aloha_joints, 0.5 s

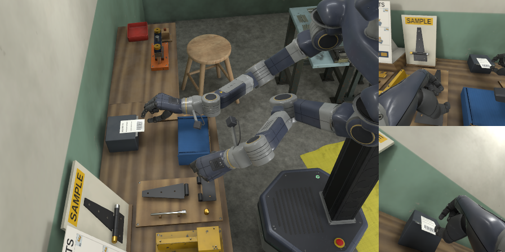R joints 9 46 -54 69 -45 -46 84, 733 -53 116, 79 1 -61, 61 -12 78, 7, tips 15 30 124, 15 61 125, 6 44 73, -10 40 65, -21 39 59. L joints -45 63 77 109 -20 -90 -12, 554 168 128, 24 -56 -80, -92 -39 0, 18, tips 15 -24 124, 15 -70 125, 7 -44 74, -10 -40 66, -22 -39 60. Torso joints 544. Base. Camera 574 840 1102, 1 -65 -76, -100 5 -5
[-0.790, 1.098, 1.337, 1.901, -0.344, -1.563, -0.207, 0.19, 0.015, -0.024, 0.124, 0.015, -0.070, 0.125, 0.007, -0.044, 0.074, -0.010, -0.040, 0.066, -0.022, -0.039, 0.060, 0.155, 0.799, -0.949, 1.203, -0.781, -0.796, 1.459, 0.07, 0.015, 0.030, 0.124, 0.015, 0.061, 0.125, 0.006, 0.044, 0.073, -0.010, 0.040, 0.065, -0.021, 0.039, 0.059, 0.544, 0.000, 0.000, 0.000]

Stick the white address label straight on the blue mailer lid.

[-0.411, 1.182, 1.218, 1.568, -0.231, -1.924, -0.558, 0.18, 0.015, -0.024, 0.124, 0.015, -0.070, 0.125, 0.007, -0.044, 0.074, -0.010, -0.041, 0.066, -0.021, -0.039, 0.059, 0.137, 0.789, -0.945, 1.152, -0.904, -0.773, 1.570, 0.10, 0.015, 0.030, 0.124, 0.015, 0.065, 0.126, 0.006, 0.044, 0.074, -0.010, 0.040, 0.066, -0.021, 0.039, 0.060, 0.543, 0.000, 0.000, 0.000]
